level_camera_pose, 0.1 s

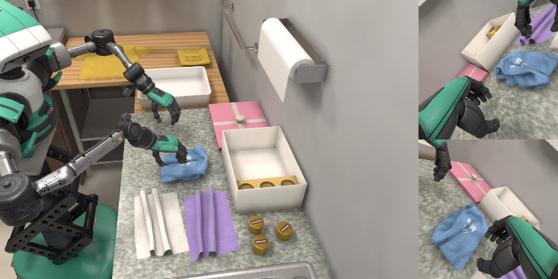R -130 774 823, 8 100 5, 88 -10 47, 43, tips 15 18 124, 21 76 125, 4 76 125, -12 77 121, -27 79 109. L -167 780 1054, 8 100 -3, -95 8 29, 43, tips 15 -18 125, 21 -76 126, 4 -76 126, -13 -76 122, -27 -78 110. Base. Camera 890, 0 64 77, 100 0 0
R467694456508600505588490547043t500500500i500500500m500500500r500500500l500500500 L458695513508600497405508529043t500500500i500500500m500500500r500500500l500500500 B500500500

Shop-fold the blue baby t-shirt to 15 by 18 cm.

R466694457507599508589490545047t500498500i500502500m500502500r500502500l500502500 L459695509506600494405508530045i500499500r500499500l500499500
